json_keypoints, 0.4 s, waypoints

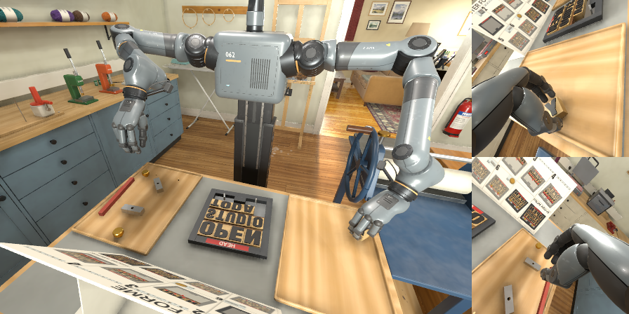R 505 -232 212, 0 0 -100, 100 9 0, 18, tips 17 30 123, 25 64 125, 6 64 125, -13 40 67. L 451 449 33, 1 0 -100, -70 72 -1, 41, tips 17 -18 124, 26 -76 125, 6 -76 125, -13 -40 66. Base. Camera 945 201 538, -80 -23 -55, -29 96 2
{"right": {"points": [505.5, -231.4, 332.4, 486.6, -233.4, 212.4, 524.2, -230.1, 212.4], "thumb": [17.0, 29.9, 123.3], "index": [25.1, 64.1, 124.6], "middle": [5.6, 64.2, 124.9], "ring": [-13.1, 40.4, 67.1]}, "left": {"points": [450.6, 449.5, 152.9, 430.0, 471.3, 32.8, 472.6, 427.3, 33.1], "thumb": [16.7, -18.1, 123.6], "index": [26.1, -75.6, 124.9], "middle": [5.6, -76.1, 124.7], "ring": [-13.1, -40.2, 66.3]}, "base": [0.0, 0.0, 0.000]}

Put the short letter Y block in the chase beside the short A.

{"right": {"points": [505.7, -231.4, 332.4, 486.8, -233.4, 212.5, 524.4, -230.2, 212.4], "thumb": [16.9, 29.5, 123.1], "index": [25.0, 63.9, 124.9], "middle": [5.6, 63.8, 124.3], "ring": [-13.0, 40.2, 66.6]}, "left": {"points": [450.8, 449.6, 153.1, 435.5, 466.0, 33.0, 467.6, 432.8, 33.2], "thumb": [16.7, -24.0, 123.6], "index": [25.2, -67.3, 125.0], "middle": [5.6, -66.9, 124.7], "ring": [-13.3, -39.9, 65.9]}}
